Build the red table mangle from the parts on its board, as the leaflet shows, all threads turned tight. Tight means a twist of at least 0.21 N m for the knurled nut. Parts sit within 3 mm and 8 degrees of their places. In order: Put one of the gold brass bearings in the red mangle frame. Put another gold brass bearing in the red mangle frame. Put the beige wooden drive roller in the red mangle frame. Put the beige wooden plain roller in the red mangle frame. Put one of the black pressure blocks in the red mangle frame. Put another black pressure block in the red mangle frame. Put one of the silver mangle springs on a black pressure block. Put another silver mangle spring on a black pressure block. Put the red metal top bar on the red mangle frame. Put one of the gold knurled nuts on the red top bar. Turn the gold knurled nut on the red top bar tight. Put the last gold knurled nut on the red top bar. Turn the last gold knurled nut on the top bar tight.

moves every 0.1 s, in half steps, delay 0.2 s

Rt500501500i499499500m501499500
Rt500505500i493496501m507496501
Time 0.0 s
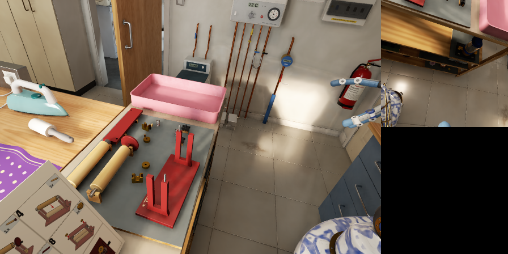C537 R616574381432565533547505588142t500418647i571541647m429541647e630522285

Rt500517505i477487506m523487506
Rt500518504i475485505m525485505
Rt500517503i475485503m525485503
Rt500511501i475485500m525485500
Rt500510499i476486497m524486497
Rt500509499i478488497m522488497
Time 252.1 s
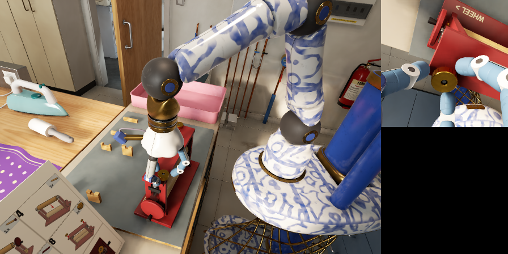C537 R491606341501600500543500590039t500472646i525510646m478516646e560516375

Rm499499500
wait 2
R500496500t500505500i496498500m505497500
hold
R500496500t500505500i496498500
Rt500505500i496498500m505497500
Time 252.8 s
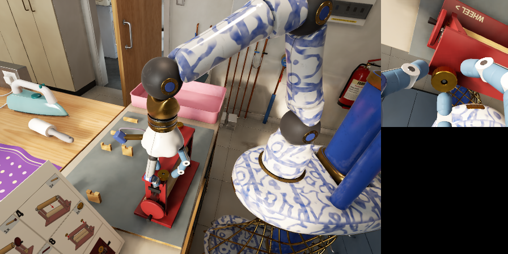C537 R491606341501600500543500590038t500474647i524513647m477513647e560516375

Rt500505500i496498500m505497500
Rt500505500i496498500m505497500
Rt500505500i496498500m501499499
Rt500501500i496498500
Rt500502499i499500500m502498499
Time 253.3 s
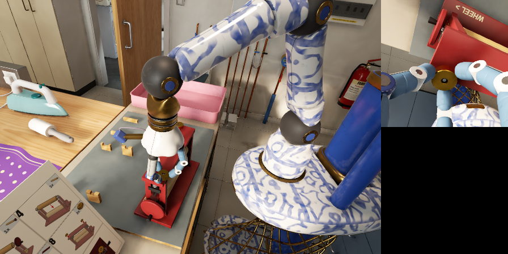C537 R491605341501600500543500590025t500481647i519510647m482511648e560515375

Rt500509495i491495495m513492494
Rt500516493i484490491m520488490
Rt500516493i483490490m520488489
Rt500515493
R501500502501502502500
R501500502501512502500
R500498500500522500500i484490491
R498498501500526500500
R498500501500522500500t500516492i482490490m518485489
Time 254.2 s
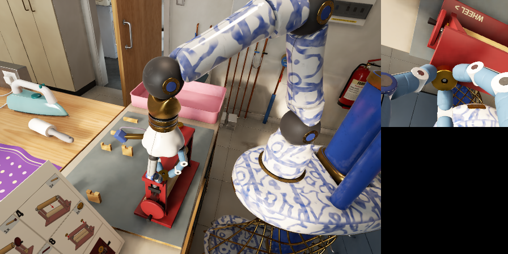C537 R491606341500600500546500589021t500482647i516509646m484510647e561515375

R499498503500514500500t500518491i479490488m520483487
Rt500520490i476489486m521481485
Rt500521489i474490485m521480484
hold
Rt500524486i471488481m525477480
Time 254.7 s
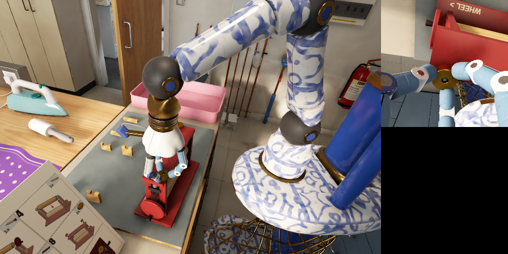C537 R492606341500600500559500581021t500482647i517508646m486512646e561515375

R498500501t500530481i465484473m531474472
Rt500531480i464484472m531473471
hold
R499500503500504500500m531472471
R499500503500514500500i463484472
R499500503500526500500m530471471
R497500503500532500500
R497500503503530501500
R499500503503528501500m529470470
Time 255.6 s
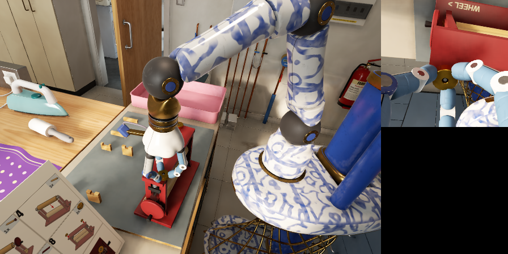C537 R492606341500600499566500575020t500483646i517507646m487512646e561515374

R499500503500526500500
R497500503500516500500i462486471m528468470
hold
Rt501530480i460488471m528468471
Rt501530481m531478473
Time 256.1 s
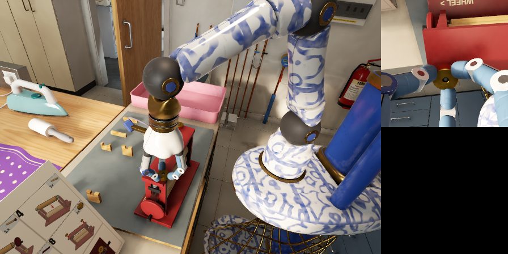C537 R492606340500600500581500559020t500483646i518506646m487512646e561515374

Rt501523487i470486480m526486482
Rt500508496i489495495m510495495
Rt500499500i501499500m500501500
Rt500499500i501500500m499501500
Rt500499500i501501500m499501500
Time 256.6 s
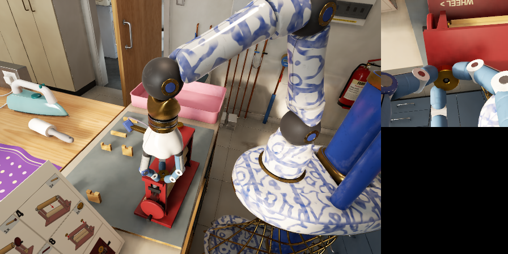C537 R491606340500600500581500559020t500483646i518508646m483502645e561515374

Rt500499500i502501500m499501500
Rt500495500i505503500m496504500
Rt500490500i506505500m493509500
Rt500490500i504505501m492510500
Rt500495500i502504500m497508500
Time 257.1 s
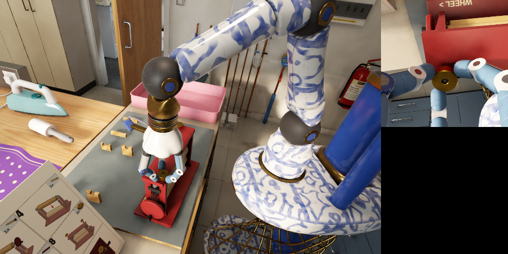C537 R491606341500600500581500558028t500479647i521509646m479504646e561515374

hold
Ri500501500
hold
hold
R500480500t500494500i505504500m495503500
R500460500t500491500i508505500m493504500
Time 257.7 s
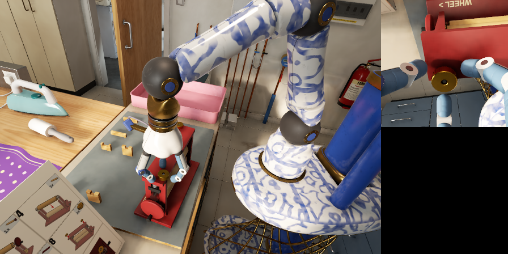C537 R491606341500600500581500558043t500471647i525514646m474515646e561515374

R502442499
R500432500t500496500
R500426500
R500428500
R500442500
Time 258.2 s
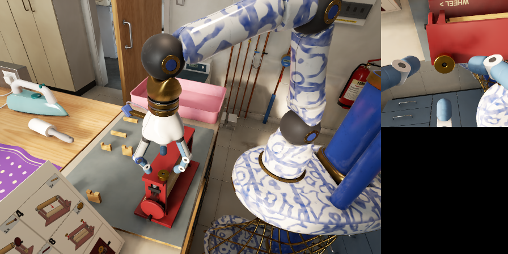C537 R491594341500600500581500558059t500462647i533519647m468518646e564514375

R500460500
R500480500
hold
R500500500
hold
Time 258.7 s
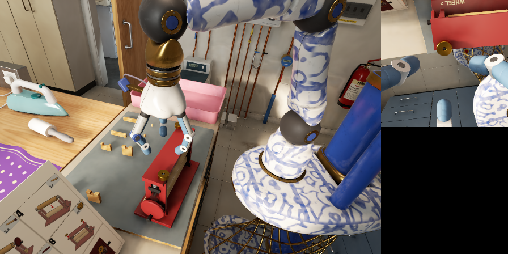C537 R491581341500600500581500558060t500462647i533519647m467519646e566514375

hold
hold
hold
hold
hold
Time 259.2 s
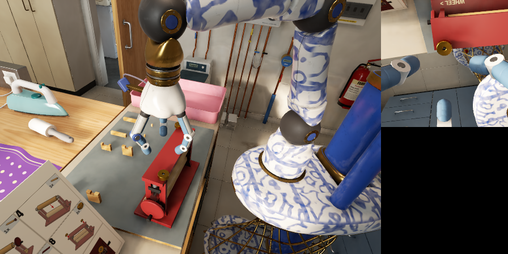C537 R491581341500600500581500558060t500462647i533519647m467519646e565514375

hold
hold
hold
hold
hold
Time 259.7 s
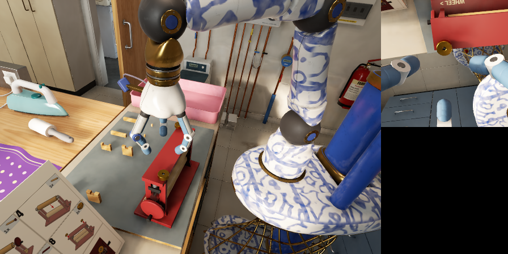C537 R491581341500600500581500558060t500462647i533519647m467519646e565514375

done
